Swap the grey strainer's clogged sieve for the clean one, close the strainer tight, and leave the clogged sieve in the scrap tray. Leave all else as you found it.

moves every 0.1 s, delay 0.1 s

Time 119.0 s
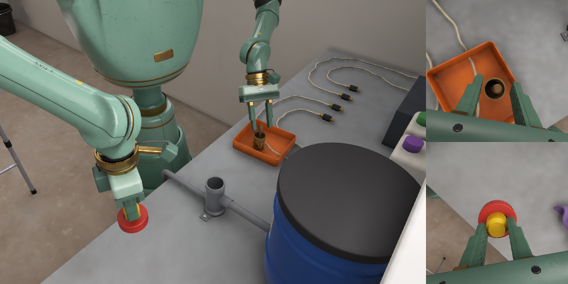C542 R461631348500600500539500408029e400543369 L539656443512585448402500478039e550595541

L511469493499497500540
L518467488499495500540
L528469482499493500521
L535476477499492500500
L541484472499491499500
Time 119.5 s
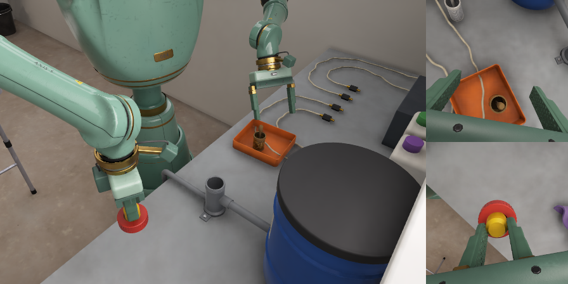C542 R461631348500600500539500408029e400543369 L548641437516584448405500470099e554592537

L544491470498490499500e503504473
L546495470498489499500e500505471
L546498470498489499500
L547499469498489498500
L547501470498489498500
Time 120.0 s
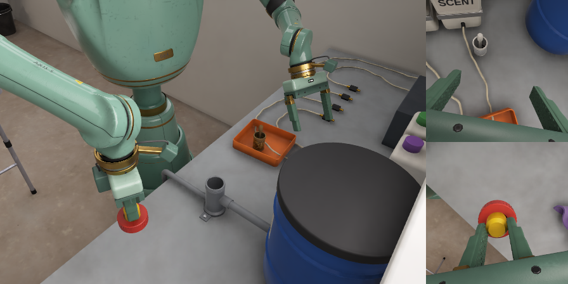C542 R461631348500600500539500408029e400543369 L574638419528582450413500451099e557593519

L545505471498489498500
L542510473498490498500
L536515477498492498500
L529517482498493498500
L520514488499495498500
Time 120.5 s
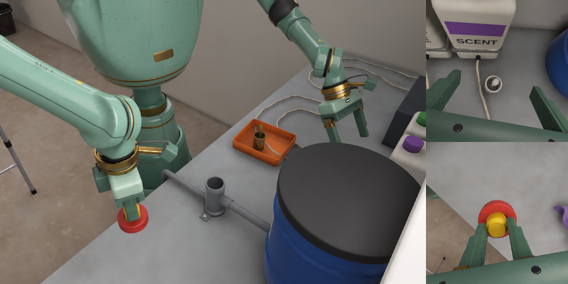C542 R461631348500600500539500408029e400543369 L593643407537580453421500438099e556592504

L512510493499497499500
L505506497
hold
hold
hold
L498503500500500500460
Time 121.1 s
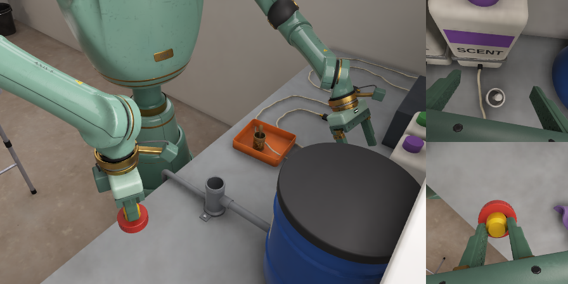C542 R461631348500600500539500408029e400543369 L597647404539579454424500435099e554591497

L496508500500501500460
L493514500500501500460
L492518499500501499466
L493521500
L495520500500501500500
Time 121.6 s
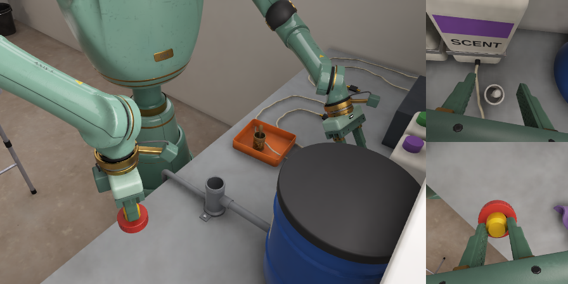C542 R461631348500600500539500408029e400543369 L595653403539579453423500436048e552592496

L498515501
L500509500
hold
L499501500
hold
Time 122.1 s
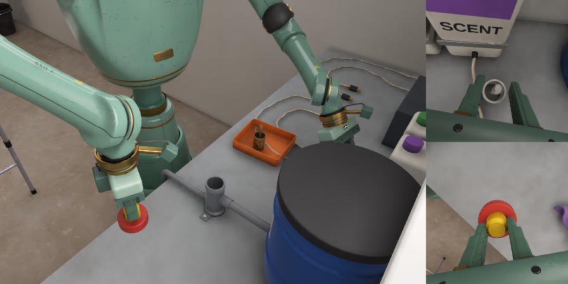C542 R461631348500600500539500408029e400543369 L594660403539579453422500437035e550594494

L500500501500500500464
L500499501
hold
hold
hold
hold
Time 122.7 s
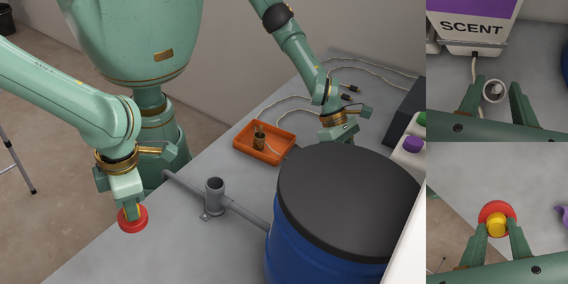C542 R461631348500600500539500408029e400543369 L594660403539579453422500437035e550594494

hold
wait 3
L500495500
L499489500
L498480500
L496471500500501500500e505500510
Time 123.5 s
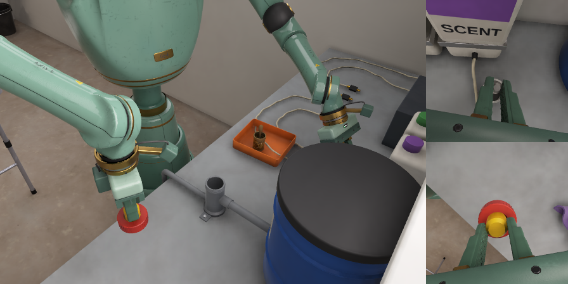C542 R461631348500600500539500408029e400543369 L594658403539579453422500437011e551593495

L492462500500502500500
L486457499500504500500
L478455498500506500500
L471458497500507500500
L463466496500509500500
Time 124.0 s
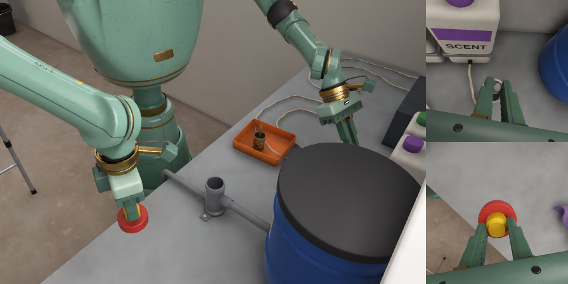C542 R461631348500600500539500408029e400543369 L588638403536579451419500441011e555592501

L456476495501511500500
L449487494501513501500
L444495494500514501500e491509499
L441499494500515500500e488511498
L441500494500515500500
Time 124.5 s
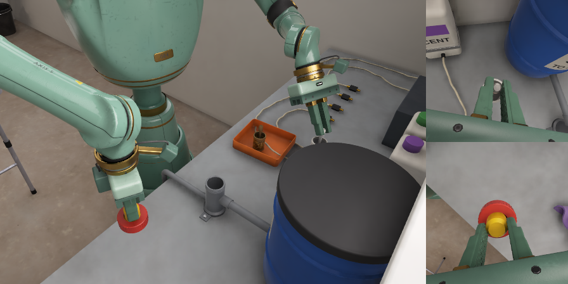C542 R461631348500600500539500408029e400543369 L562627400524579444408500461011e552595502

L441500494500515500500
L441500494500515501500
L441500494500515501500
L443501495500514500500e484509489
L448502496500512500500
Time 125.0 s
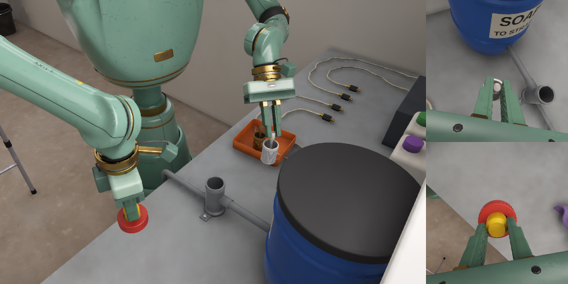C542 R461631348500600500539500408029e400543369 L531628397508579440401500487011e546599498

L456502497500510500500
L469502498500507500500
L481502499500504501500
L491501500500502501500
L497500500
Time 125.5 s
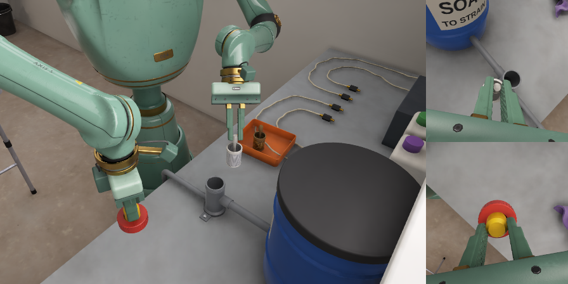C542 R461631348500600500539500408029e400543369 L514629396501579439400500500011e542601494

hold
hold
L497499497
L493500493
L488501487
L484502482
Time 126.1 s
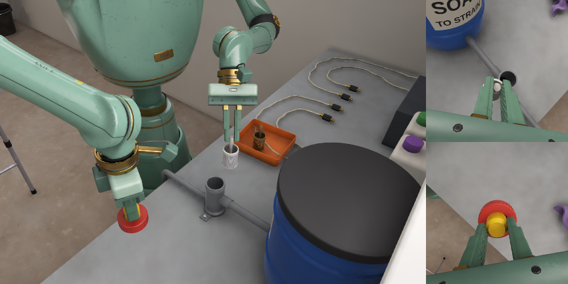C542 R461631348500600500539500408029e400543369 L512629395500579439400500500011e540601493

L482503480
L484505482
L489508488
L493509494e491503496
L497511498e493504500
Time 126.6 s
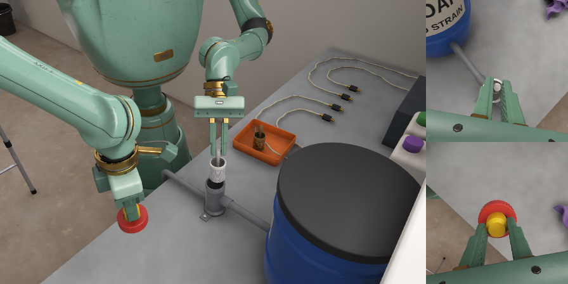C542 R461631348500600500539500408029e400543369 L504632386500579439400500500011e534600484

L499514500
L500518501
L501520501
L501522501
L500522501
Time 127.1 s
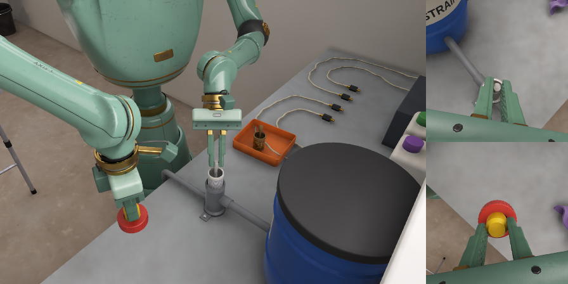C542 R461631348500600500539500408029e400543369 L503640385500579439400500500011e532602485

L500520500
L500517500
L500514501
L501511501
L501507501
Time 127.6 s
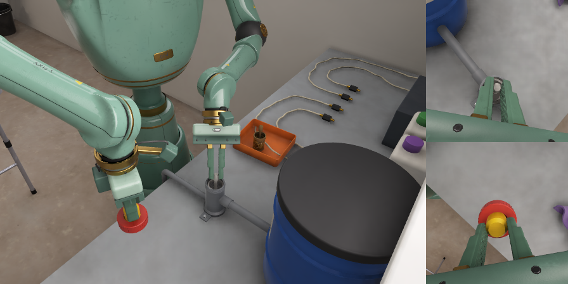C542 R461631348500600500539500408029e400543369 L503651385500579439400500500011e530603486

L500505501
hold
hold
hold
L501501500501500500524
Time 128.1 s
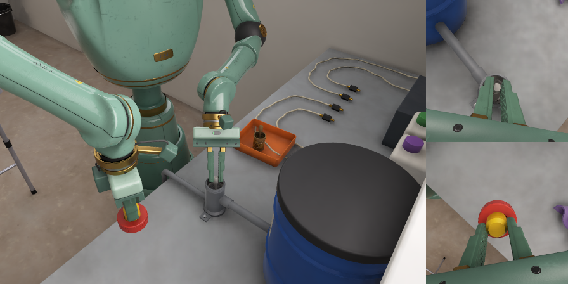C542 R461631348500600500539500408029e400543369 L503652385500579439400500500011e530603486

hold
L500500500
hold
L499497501
L499493501
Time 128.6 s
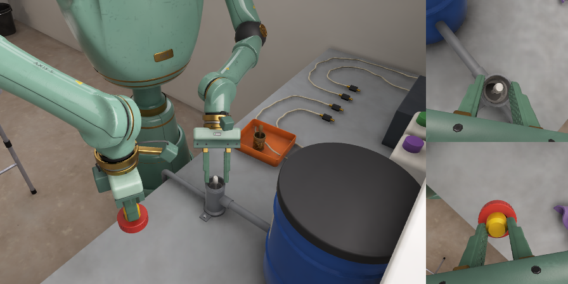C542 R461631348500600500539500408029e400543369 L503653385500580439400500500035e530603485

R502499502500499500500 L502487501
R506499505500498500500 L505480503500499500500
R514499509500497500500 L513477507500498500540e507499507
R522499515500495499500 L523478513501496500540e512500512
R531499521500492499500 L534483519502493500540
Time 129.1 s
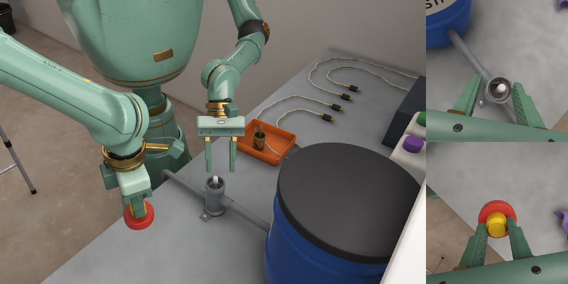C542 R465631350500600500542500409029e402543369 L507644387501580439400500498059e532603487

R538499525500490500500 L544488524502491500535
R542498528500489500500 L550491527502490500500
R543498529500489500500 L553493528502490500500
R543498529500489499500 L552493528502490501500e522492529
R543499529500489499500 L552493529502490501500e520491528
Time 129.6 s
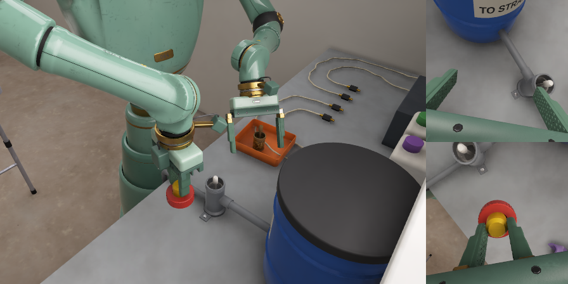C542 R486630363500600500558500419029e419544371 L531638400510581443402500482109e544601499

R540499527499490499500 L550493528502491500500e519490526
R534499523499491500500 L546493525502491500500
R526498517500493500500 L537495521502493500500
R517499512500496500500 L527496515501495500500
R509499507500498499500 L516497509501497500500
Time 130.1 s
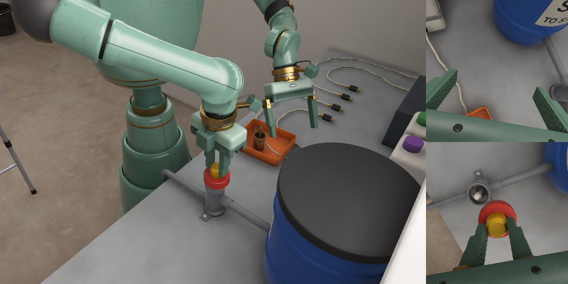C542 R504630375500600500570500429029e437546377 L555635412518583448405500468109e554595512

L506499504
hold
hold
hold
hold
R498502504
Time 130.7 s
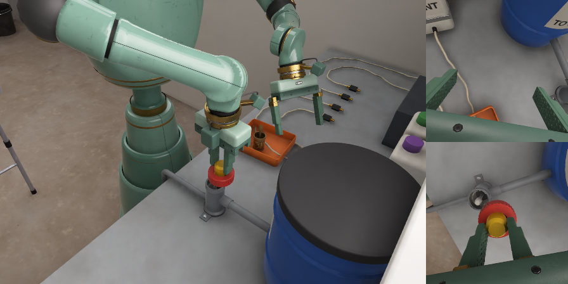C542 R505630376501600500571499430029e438546378 L558635414519584449406500466109e556594513

R497505509
R495510515
R494515519
R495520519
R496522516
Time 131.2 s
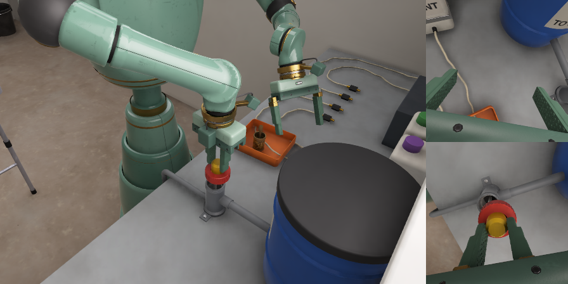C542 R503636383500600499571499430029e438550378 L557635414519584449406500466109e556594513

R497522510
R499519503
R499516501
R499513500
R499510500
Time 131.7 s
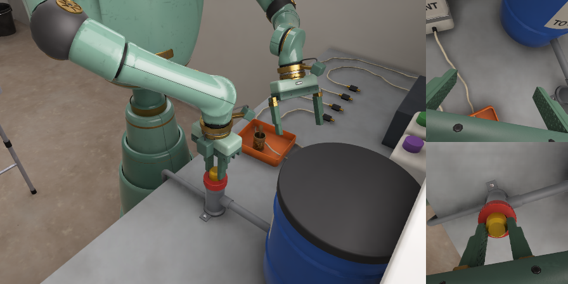C542 R502646386500600500571500430029e439556380 L557635414519584449406500466109e556594513

R500507500
R500505501
R500503501
hold
hold
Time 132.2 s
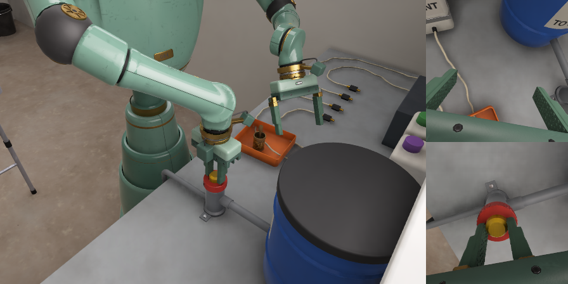C542 R502649386501600499571499430029e440558381 L557635414519584449406500466109e556594513

R500501500501500500540
R500501500501500500540
R499501500500500500540
hold
hold
R500499500
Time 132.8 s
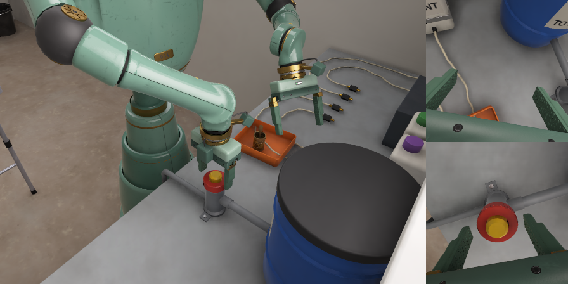C542 R502649386501600500571499430074e440558381 L557635414519584449406500466109e556594513

R500501500
R500503501
R500508501
R500512501
R500513501
R500510500
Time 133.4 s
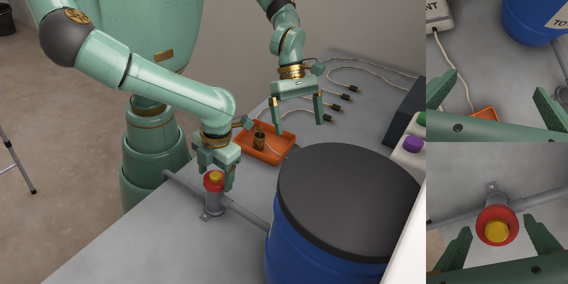C542 R502652386500600500571500430074e440560382 L557635414519584449406500466109e556594513

R500506500
hold
hold
R500500500500500500473
hold
hold
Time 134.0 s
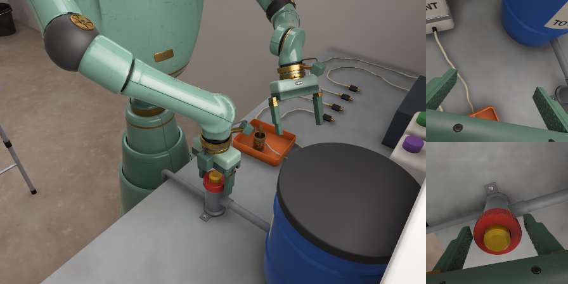C542 R503655386500600500571499430074e441562383 L557635414519584449406500466109e556594513

R499499500
hold
hold
hold
hold
R499499500500523500500
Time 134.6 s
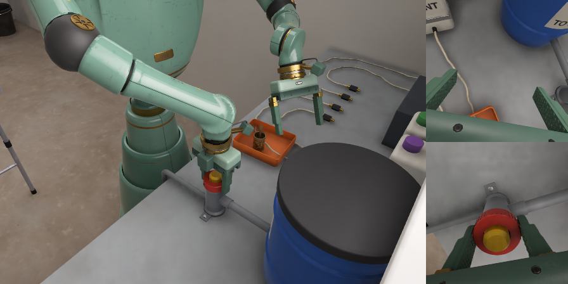C542 R503656386501600500571499430058e441562383 L558635414519584449406500466109e556594513

R499499500500546500500
R499499500500557500500
R499499500500558500500
R499499500500558500500
R499499501500557500500
